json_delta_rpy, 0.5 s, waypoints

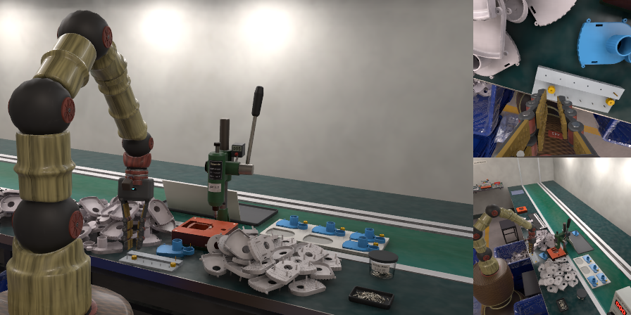R 451 103 58, -17 -7 -98, 36 -93 1, 17. Base. Camera -725 -763 596, 89 42 -20, 43 -90 3

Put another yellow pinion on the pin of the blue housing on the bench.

{"arm": {"position": {"x": -0.6, "y": 1.1, "z": 0.0}, "rotation": {"roll": 4.7, "pitch": -1.3, "yaw": 26.6}}, "base": {"forward": -0.2, "left": 0.1, "turn_left": 0.0}}
